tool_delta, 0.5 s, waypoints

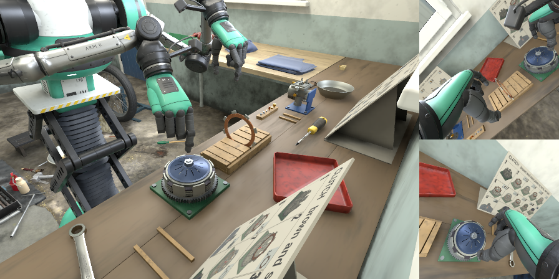R -63 285 450, 0 100 0, 50 0 -87, 45, tips 15 3 124, 15 84 126, 6 43 74, -10 40 66, -21 39 60. L 48 214 676, 0 100 0, -63 0 78, 47, tips 15 -4 124, 15 -87 122, 6 -44 74, -10 -41 66, -21 -39 59. Base. Camera 436, 0 54 84, 100 0 0

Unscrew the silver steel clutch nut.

R511505532500500514475t500519500i500486500m500500500r500500500l500500500 L503499499500501501479t501486482i502514486m500500500r500500500l501501500 B500500500
